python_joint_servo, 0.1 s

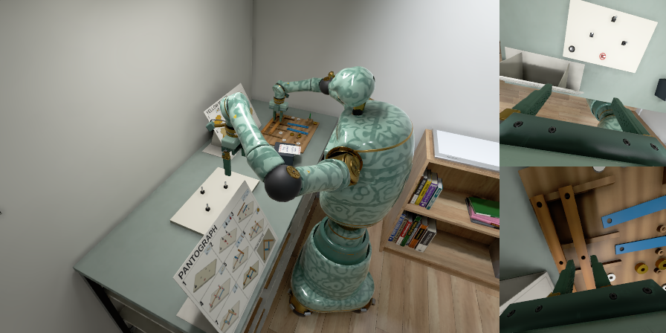R joints 100 52 -110 56 -105 88 66, 576 -490 59, 0 0 -100, -100 -1 0, 30. L joints 153 63 -117 108 164 -130 89, 417 343 345, 0 0 -100, 0 -100 0, 110. Torso joints 275. Base. Camera 45 1003 937, 34 -70 -63, -90 -44 1
right.servo_j([1.745, 0.911, -1.912, 0.977, -1.825, 1.529, 1.152])
right.gripper.move(0.030)
left.servo_j([2.663, 1.108, -2.041, 1.883, 2.858, -2.261, 1.551])
left.gripper.move(0.110)
torso.move(0.275)
base.move(0.000, 0.000, 0.000)

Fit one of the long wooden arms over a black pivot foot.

right.servo_j([1.738, 0.912, -1.910, 0.981, -1.824, 1.522, 1.158])
